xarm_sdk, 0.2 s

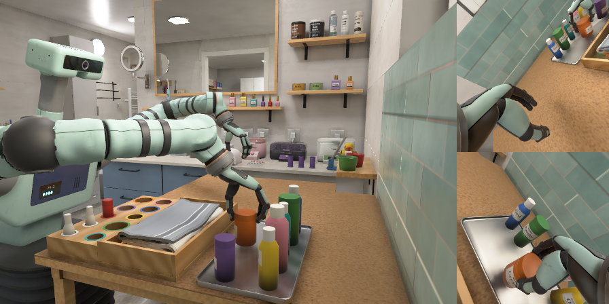R 676 -25 77, 0 0 -100, 96 26 0, 41, tips 13 12 104, 18 66 105, 3 66 105. L 534 348 154, 0 1 -100, -98 18 0, 42, tips 13 -12 105, 18 -66 106, 4 -67 105. Base. Camera 859 -653 307, -33 93 -14, 94 33 0
right.set_servo_cartesian([675.8, -25.2, 77.5, 179.8, 0.0, 105.3])
right.set_gripper_position(438)
right.move_thumb(12.9, 11.8, 104.3)
right.move_index(17.8, 65.9, 105.3)
right.move_middle(2.9, 66.0, 105.3)
left.set_servo_cartesian([534.4, 348.5, 154.2, -179.8, 0.5, -100.1])
left.set_gripper_position(440)
left.move_thumb(12.5, -12.3, 104.7)
left.move_index(17.7, -66.4, 105.8)
left.move_middle(3.9, -66.8, 105.3)
base.move(0.0, 0.0, 0.0)

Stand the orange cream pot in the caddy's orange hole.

right.set_servo_cartesian([670.7, -24.7, 93.9, 179.8, 0.0, 105.3])
right.set_gripper_position(285)
right.move_thumb(13.9, 28.6, 101.2)
right.move_index(17.1, 55.0, 103.1)
right.move_middle(3.2, 59.4, 103.8)
left.set_servo_cartesian([534.2, 348.5, 154.3, -179.8, 0.5, -100.1])
left.move_thumb(12.4, -11.8, 104.7)
left.move_index(17.6, -65.8, 105.8)
base.move(0.1, 0.1, 0.0)
